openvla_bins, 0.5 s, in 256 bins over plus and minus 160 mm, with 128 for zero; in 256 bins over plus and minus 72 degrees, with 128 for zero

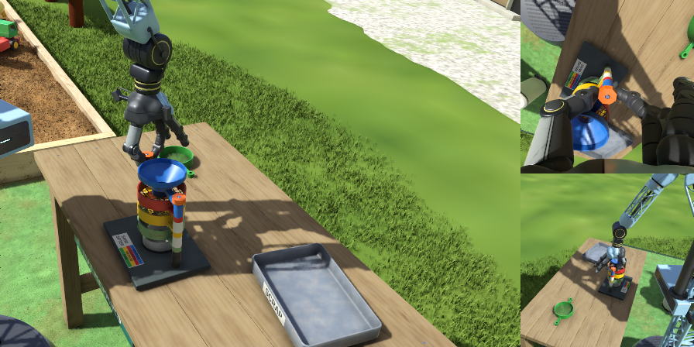R -282 -44 1306, -11 85 52, 49 -40 77, 23, tips 0 -24 175, 30 113 166, 0 22 177, -30 114 166. Base. Camera 1652, 12 -85 -52

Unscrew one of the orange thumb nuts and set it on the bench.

128 128 128 133 89 104 43 128 112 134 128 132 125 128 153 139 128 132 125 128 128 128
